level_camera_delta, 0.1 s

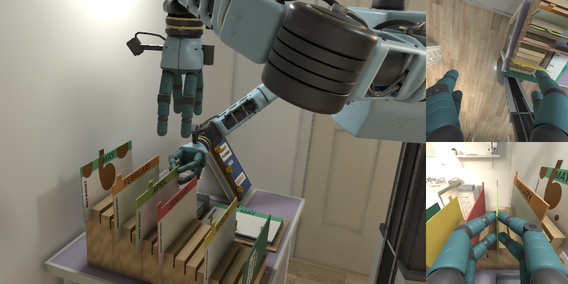R -64 459 1025, -35 21 -92, -94 0 35, 0, tips 19 -7 132, 19 8 133, -19 9 132, -19 -7 132. L -42 202 686, 0 100 0, 11 0 99, 112, tips 19 66 131, 19 -66 131, -19 -66 131, -19 66 131. Base. Camera 663, 2 33 94, 100 -6 0

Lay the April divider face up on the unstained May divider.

R500478501500500500501t500515491i500478487m500479488r500518489 L500500500500500500500 B500500500
